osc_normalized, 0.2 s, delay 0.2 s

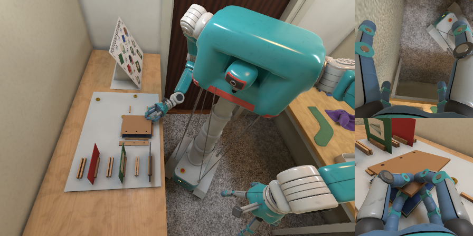R 282 -333 65, 94 -32 -12, -33 -75 -58, 5, tips 0 -9 120, 10 0 120, 0 10 120, -9 0 120. L 518 179 298, 0 0 -100, 0 -100 0, 126, tips 0 73 123, 73 0 123, 0 -73 123, -73 0 123. Base. Camera 714 -18 793, -57 -20 -79, -48 87 13

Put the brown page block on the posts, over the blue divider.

[0.004, 0.007, -0.047, -0.025, 0.032, 0.000, 1.00, 0.000, 0.000, 0.000, 0.000, 0.000, 0.000, 0.000, 0.000, 0.000, 0.000, 0.000, 0.000, 0.000, 0.000, 0.000, 0.000, 0.000, 0.000, -1.00, 0.000, 0.000, 0.000, 0.000, 0.000, 0.000, 0.000, 0.000, 0.000, 0.000, 0.000, 0.000, 0.000, 0.000, 0.000]
